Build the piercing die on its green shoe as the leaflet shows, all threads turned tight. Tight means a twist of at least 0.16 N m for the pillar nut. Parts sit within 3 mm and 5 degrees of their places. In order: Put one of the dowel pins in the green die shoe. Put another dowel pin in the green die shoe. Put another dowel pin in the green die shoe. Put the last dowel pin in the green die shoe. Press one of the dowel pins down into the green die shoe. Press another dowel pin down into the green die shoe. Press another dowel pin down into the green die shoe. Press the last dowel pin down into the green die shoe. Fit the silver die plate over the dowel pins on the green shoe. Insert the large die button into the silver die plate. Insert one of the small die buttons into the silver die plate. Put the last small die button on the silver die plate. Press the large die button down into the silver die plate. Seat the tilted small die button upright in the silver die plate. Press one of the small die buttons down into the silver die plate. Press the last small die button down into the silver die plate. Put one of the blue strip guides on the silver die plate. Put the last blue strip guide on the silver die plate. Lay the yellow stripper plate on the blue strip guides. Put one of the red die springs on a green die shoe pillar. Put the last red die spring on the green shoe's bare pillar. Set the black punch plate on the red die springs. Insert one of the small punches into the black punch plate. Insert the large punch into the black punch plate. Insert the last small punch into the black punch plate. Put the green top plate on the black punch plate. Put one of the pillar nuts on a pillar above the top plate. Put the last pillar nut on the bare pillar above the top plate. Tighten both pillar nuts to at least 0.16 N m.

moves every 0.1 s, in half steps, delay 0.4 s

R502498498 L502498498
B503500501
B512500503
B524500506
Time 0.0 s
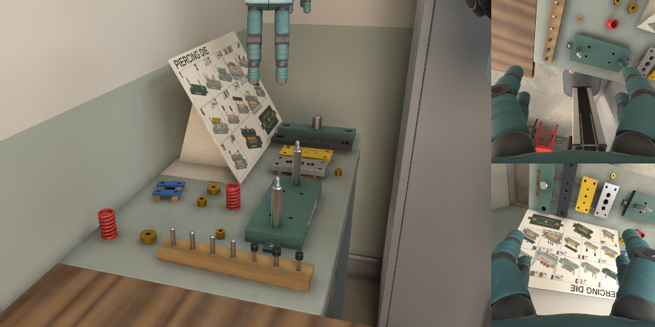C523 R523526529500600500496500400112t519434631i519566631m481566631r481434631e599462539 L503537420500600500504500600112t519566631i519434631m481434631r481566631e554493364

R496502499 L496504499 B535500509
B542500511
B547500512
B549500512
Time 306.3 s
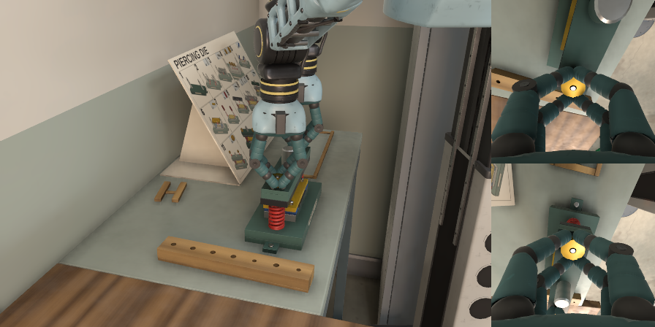C523 R520584466500600500598500482001t519491631i519508631m481508630r481493631e521530543 L507585425500600500600500491000t519507629i519494629m481493629r481506629e531493363

hold
Lt499498500i500506498m500505498r500494498
R502498502500500500500 Lt499497499i500507497m500506497r500493497
Lt499496499i500509496m500508497r500491496
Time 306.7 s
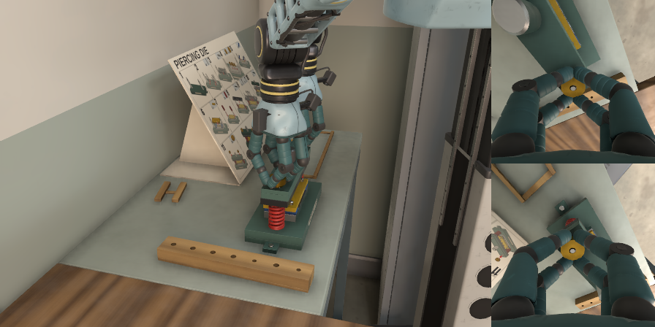C523 R520584466500600500557500418001t519491631i519508631m481508630r481492630e527537542 L507585425500600500561500421000t519507629i519494629m481493629r481506629e530490364

Lt500495498i500511495m500510496r500490495
L502496502i500509496m500508496r500491496
R504500501500498500500t499500500i500501500m500501500r500499500 Lt500497499i500508497m500507497r500493497
R504500501500494500500t500498500i500503500m500503501r500497501 Lt499502500i500501499m500501499r500499499
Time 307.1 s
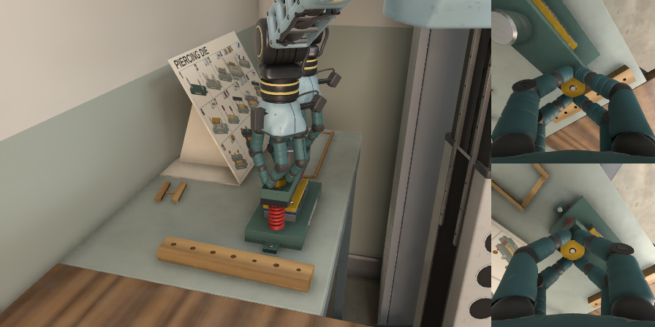C523 R520584466500600500549500413001t519491631i519508631m481508630r481492630e528538542 L508584425500600500554500416000t519507629i519493630m481493629r481506630e530490364

R502498502500468500500t500495500i500506500m500506501r500494501 L502496502500496500500t499507502i500494501m500494501r500506501
R502498502500424500500t500495500i500506501m500506501r500494501 L502498502500492500500t499508501i500492501m500492501r500509501
R502498502500386500500t500495500i500505500r500494500 L502498502500466500500t500507501i500491501m500492501r500509501
R502500502500362500500r500497500 L502498502500422500500i500493501r500507501
R500500502500356500500t500499500i500501500 L502498502500382500500t500501501i500497501m500498501
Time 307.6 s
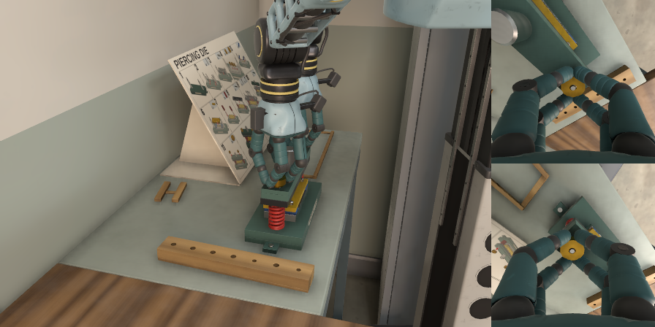C523 R520584466500600500551500414004t519489631i519510631m481510630r481490631e527538541 L507584425500600500554500416000t519508630i519493630m481492630r481507630e530490364

R500500502500354500500 L502500502500358500500r500501500e507516495
R502498502500354500500t500501500 L502500502500352500500t500499500i500501500r500499500
R502498502498352500500 L502500502500350500500m500501500
R502498502498352500500 L502498502500348500500e507512495
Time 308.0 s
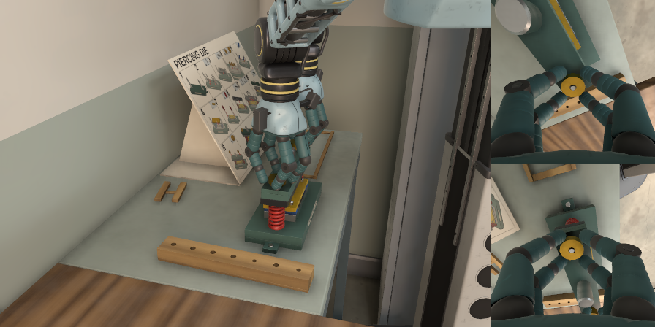C523 R520584466500600500592500460015t519484631i519515631m481515631r481484631e523533542 L508584425500600500574500432016t519516631i519484631m481484631r481516631e530490364

R502498502500352500500 L502498502500348500500
R502498502500354500500 L502498502500348500500
R502498502500354500500 L502498502500350500500
R502498502500354500500 L502498502500348500500
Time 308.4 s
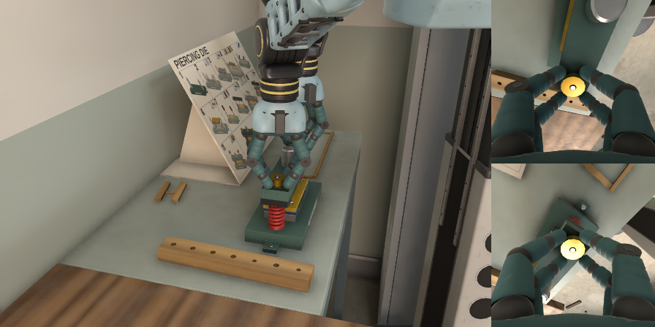C523 R520584466500600500591500542014t519485631i519515631m481515631r481484631e518526542 L508584425500600500600500510015t519515631i519484631m481484631r481516631e532493362

R502498502500352500500 L502498502498348500500e506514497
R502498502500352500500 L502500502498348500500
R503500504500352500500 L502500502498350500500
R501500504500354500500 L502500502500350500500e506510497
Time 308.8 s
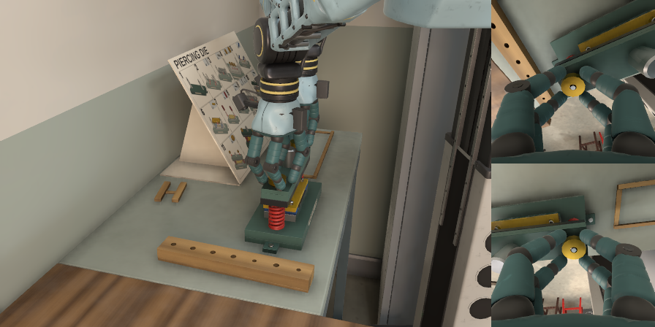C523 R520584466500600500529500596015t519485631i519515631m481515631r481484631e514519541 L508584425500600501557499582015t519515631i519484631m481485631r481516631e533496361

R502500502500354500500 L502498502500348500500
R500498502500354500500 L502498502500348502500
R502498502500352500500 L502498502500348500500
R502498502500352500500 L502498502500348500500e506512499
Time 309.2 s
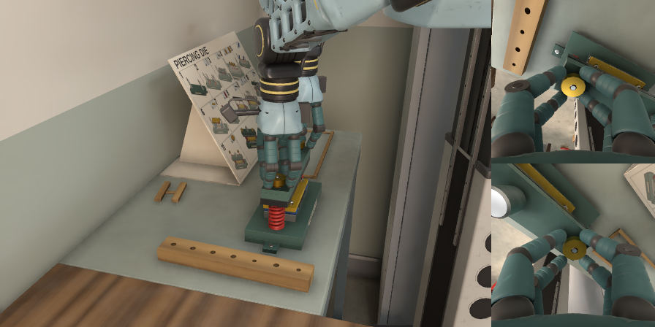C523 R520584466500600500448500585014t519485631i519515631m481515631r481484631e511512540 L508584425500600500474500597015t519515631i519484631m481485631r481516631e535498361

R502498502500352500500 L502500502500348500500
R502500502500354500500 L502500502498348500500
R502500502500354498500 L502500502500350500500
R500500502500354500500 L502498502500350500500e502510502
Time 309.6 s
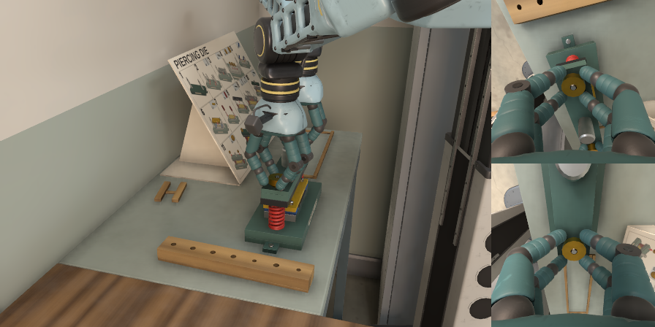C523 R520584466500600500402500518014t519485631i519515631m481515631r481484631e509507538 L508584425500600500410500543015t519515631i519484631m481485631r481516631e536500360

R502498502500352500500 L502498502500350500500
R502498502500378500500 L503498504500374500500
R502498502500422500500 L503500504500420500500
hold
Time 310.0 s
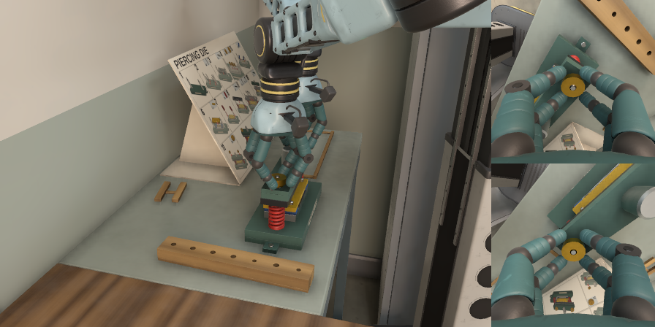C523 R520584466500600500421500439014t519485631i519515631m481515631r481484631e508502536 L508584425500600500409500459015t519515631i519484631m481485631r481516631e537503360

hold
L502498502500498500500
hold
hold
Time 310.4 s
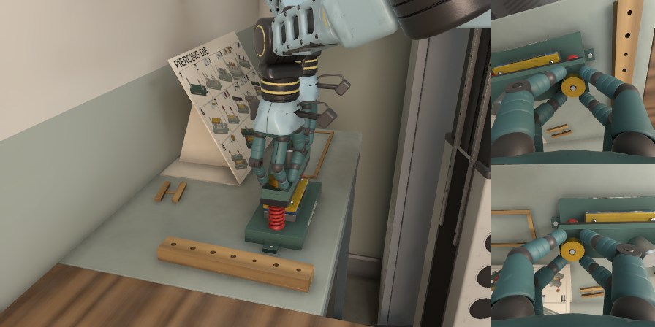C523 R520584466500600500473500404014t519485631i519515631m481515631r481484631e507498535 L508584425500600500453500412015t519515631i519484631m481485631r481516631e538504360

R503500504500504500500t500505500i500495500m500494500r500506500 L502498502500504500500t500495500i500506500m500506500r500495500
R503500504500514500500 L502498502500514500500
R502500502500548500500t500505500i500495500r500501500 L502500502500550500500t500495500i500505500r500495500
R502498502500586500500t500503499i500495498m500495498r500506498 L502500502500590500500t500499499i500503499m500504498r500498499
R502498502500616500500t500506497i500490496m500489495r500511495 L502500502500620500500t500496498i500506497m500508496r500494497e490488504
R502498502500628500500t500509496i500486494m500485493r500517493 L502498502500632500500t500494496i500511494m500512494r500489494
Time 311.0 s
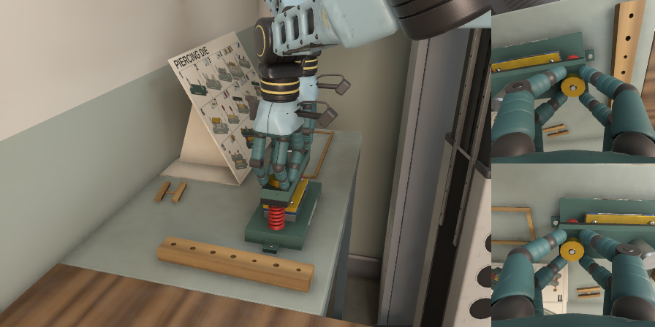C523 R520584466500600500475500403012t519486631i519514631m481514631r481485631e507498534 L508584425500600500455500411013t519514631i519485631m481486631r481515631e538504360

R504498501500630500500 L502498502500636500500t500494497i500512494r500487494
R504498501500632500500i500491496r500513494 L502496502500638502500t500494497i500511495m500511495r500489495
R504498501500632500500i500491496r500509496e508532513 L502496502500638502500
R504498499500632500500 L502496502500638502500
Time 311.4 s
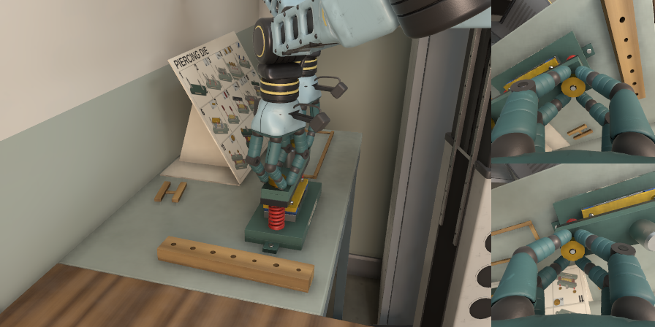C523 R520584466500600500440500420001t519491630i519509630m481509631r481489631e508500535 L508584425500600500423500436004t519510630i519490631m481491631r481512631e538504360

R504498499500630502500 L502496502500636500500e490486504
R504496499500632502500 L502496502500636500500t499496499
R504496499500632500500 L502496502500636500500
R504498499498632500500 L502496502500638502500e490482504
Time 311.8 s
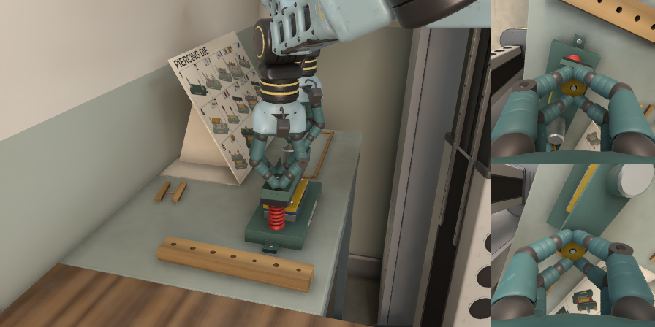C523 R519584466500600500404501473000t519493629i519506629m481507630r481494629e508504537 L508585425500600500400500499000t519506628i519494629m481495629r481506628e537502360

R504496499498630500500t499505498i500491496m500489495r500507497 L502496502500638502500
R504496499500630502500 L502496502500634502500t499495498i500511495m500509496r500491496
R504496499500632500500i500492496 L502496502500616500500
R504498499500632500500t499504498m500490495r500506497 L502496502500596500500
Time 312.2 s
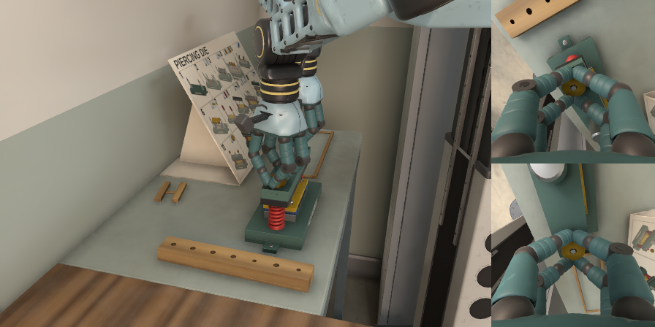C523 R520584466500600501416500555000t519494629i519506630m481507630r481494630e510509539 L508585425500600500435500576000t519506629i519494629m481496629r481506628e536500361

R504498499500632500500i500493497m500491496r500505498 L502496502500582500500
R504496499500632500500t499503499 L502496502500576500500
R504496499500632500500 L502496502500574500500e491488505
R504496499500624500500 L502496502500572500500
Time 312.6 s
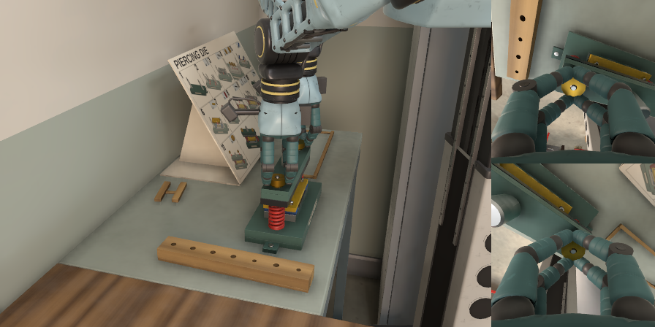C523 R520584466500600500476500597000t519493630i519506630m481507630r481494630e512514540 L508585425500600500506500600000t519505629i519494629m481496629r481506629e534497361

R504498499500588500500i500494497m500492496r500504498 L503496504500572500500
R504498499500548500500t500503499i500495498m500493497r500503499 L503496504500572500500
Rt500502499i500497498m500494497r500502499 L502496502500572500500
Ri500497499m500495498 L502496502500574500500
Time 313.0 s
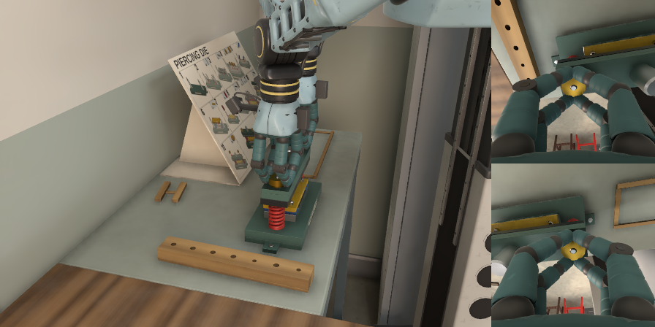C523 R520584466500600500549500587000t519493630i519506630m481507630r481493630e514520542 L508585425500600500549500587000t519505629i519494629m481496629r481506629e534496361

Rt499501499i500497499m500496498r500501499 L502496502500574500500
Rm500495498r500502499 L503496504500574500500
Rt499503499i500495498m500494497r500504499 L505496503500572500500t499497499i500510496m500506497r500491497e493490505
Rt499506498i500491496m500490495r500508497 L505496503500570500500t499498500i500508497m500504498r500492498
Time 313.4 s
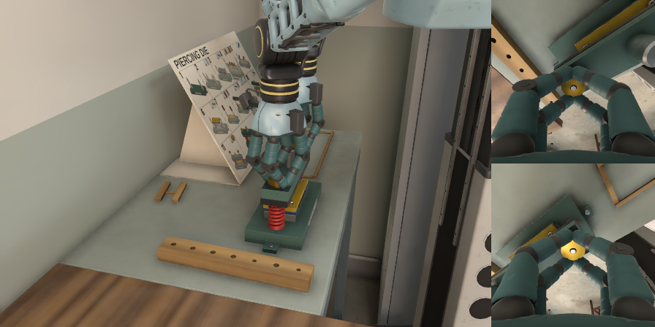C523 R520584466500600500579499562000t519493630i519507630m481507630r481493630e516523542 L507585425500600500580500560000t519505629i519494629m481496629r481506629e533495362

Rt499507497i500489495m500488494r500509496 L505496503500558500500t499500500i500507497m500501499r500494498
Rt499505498i500490496m500489495r500508497 L505498503500544500500t499503501i500505497m500498500r500495498
Rt499504499i500493497m500492497r500505498 L504500501500532500500t499505502i500505498m500496502r500495498
Rt499502499i500495498m500493498r500503499 L504500501500526500500t499506503i500504498m500494503r500496498
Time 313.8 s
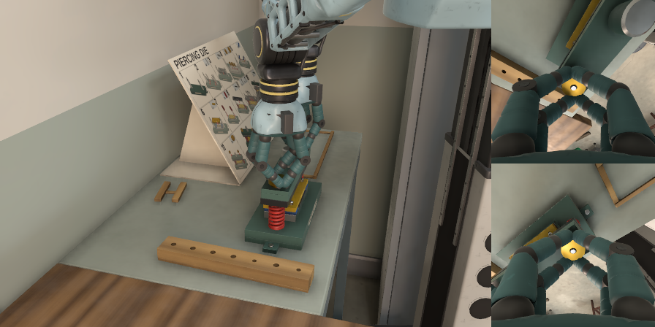C523 R520584466500600500579499561000t519493630i519507630m481507630r481493630e516523542 L507584425500600500598500522000t520504628i519493630m481499628r481507629e532494362

Rt499502499i500497498m500495498r500501499 L504500501500526500500t499507503
Rt499501499i500498499m500497498r501500500 L504502501500526500500i500504499m500493504r500496499
R502500502500500500500 L502500502500496500500r500494499
Rt500502500r500503499 L502500502r500494498
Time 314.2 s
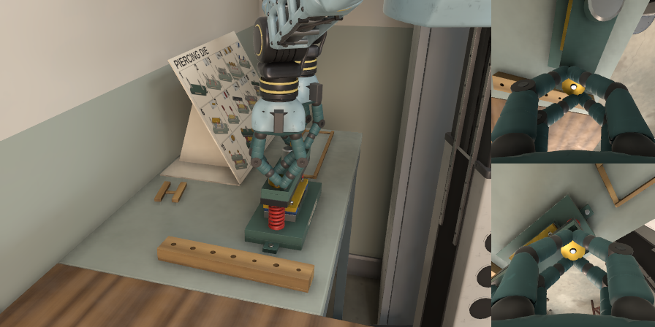C523 R520584466500600500579500561000t519493630i519506630m481507630r481493630e516523542 L507584425500600500600500494000t520500627i519490631m481501626r481511631e532493362

Rm500497499
hold
hold
R502498502500522500500t499501499 Lr500495498
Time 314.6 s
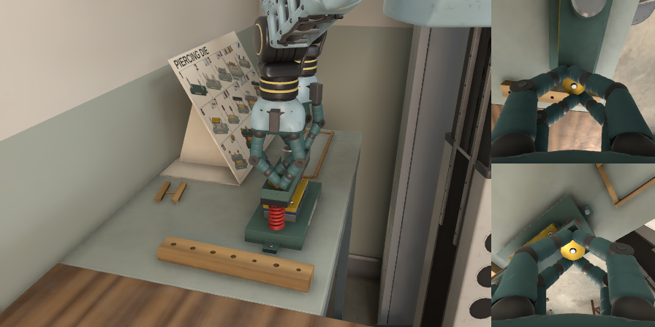C523 R520584466500600500579500561000t519492630i519507630m481507630r481492630e516523542 L507584425500600500598500482000t520501627i519488632m481501627r481513632e532492362

R502498502498546502500t499500500i500499500m500498500r500502500
R502498502498566502500r500501500 Lt499505503
R502500502500572500500 Lr500496498
R502500502500572500500 Lm500493503
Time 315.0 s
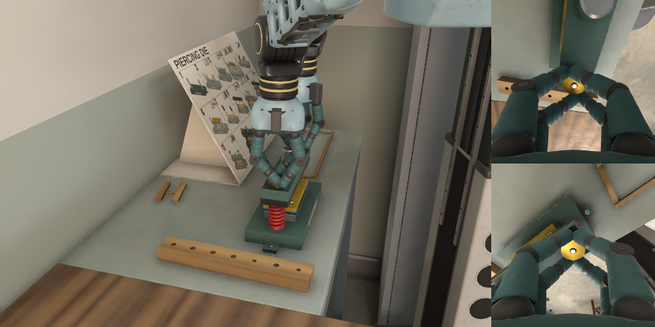C523 R520584466500600500579499561000t519493631i519507630m481508630r481493630e516523542 L507583425500600500599500488000t520502628i519489632m481500627r481512632e532493362

R502500502500572500500i500501500 Li500504499
R502500502500572500500m500499499
R502500502500574500500r500500499
R502500502500574500500i500499500r500501500
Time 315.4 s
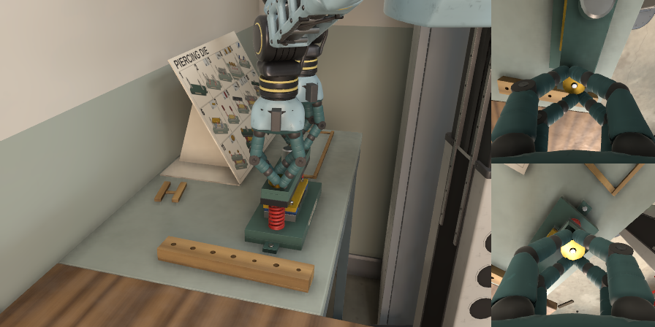C523 R520584466500600500594500535000t519492631i519507630m481508631r481493631e518525543 L507583425500600500599500488000t520502628i519489632m481500627r481512632e532493362

R502500502500572500500
R502498502500572500500i500500501 Lr500496499
R502500502500572500500t500500499r500500499
R502500502500572500500t500501500r500501500
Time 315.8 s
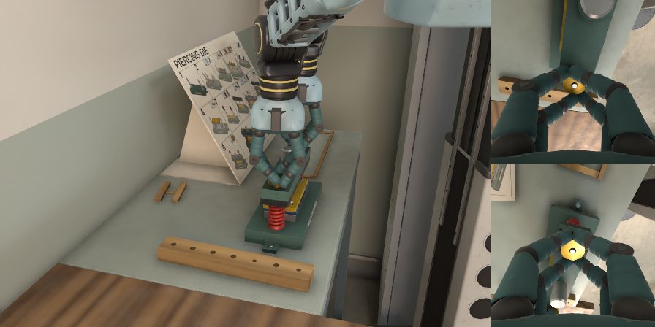C523 R520584466500600500600500494000t519492631i519508630m481508631r481492631e520529543 L507583425500600500599500488000t520502628i519489632m481500627r481512632e532493362

R502500502500572500500t500501500m500499500
R502500502500572500500m500498500r500501500
R502500502500570500500m500499500
R502500502500550500500
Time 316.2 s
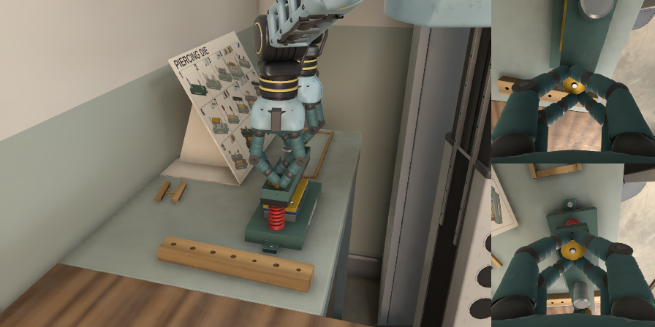C523 R520584466500600500589500454000t519492631i519507631m481508631r481492631e523532542 L507583425500600500599500488000t520502628i519489632m481500627r481512632e532493362

R502500502500528502500
hold
hold
hold
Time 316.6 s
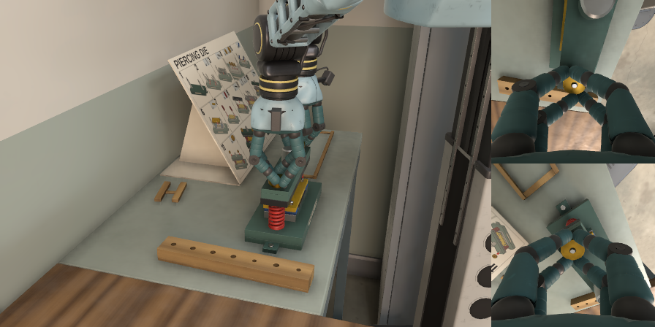C523 R520584466500600500563500422000t519492631i519507631m481508631r481492631e526536542 L507583425500600500599500488000t520503628i519489632m481499627r481512632e532493362

R502500502500496500500m500498500
R502500502500484500500m500499500
R502500502500444500500t500499500i500501500m500501500r500499500
R502500502500402500500t500496500i500503500m500504500r500497500
